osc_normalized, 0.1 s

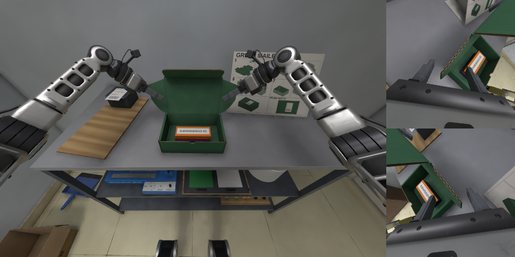R 593 -151 167, 24 64 -73, 83 -52 -18, 75. L 600 152 166, 22 -66 -72, -86 -48 18, 75. Base. Head 0 46. Camera 120 0 453, 70 0 -72, 0 -100 0

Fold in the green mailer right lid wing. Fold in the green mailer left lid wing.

[-0.003, -0.001, 0.000, 0.000, 0.000, 0.000, 0.37, 0.000, 0.000, 0.000, 0.000, 0.000, 0.000, 0.37, 0.000, 0.000, 0.000, 0.000, 0.000]
